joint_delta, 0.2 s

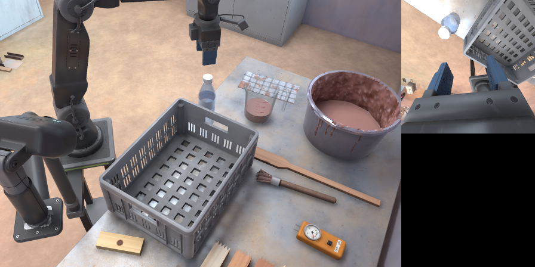R joints -13 10 89 0 81 13, 404 40 358, 0 0 -100, 0 -100 0, 62. Camera 176 -787 955, 17 65 -74, 97 -23 2

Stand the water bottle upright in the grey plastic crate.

R458542508502447541500
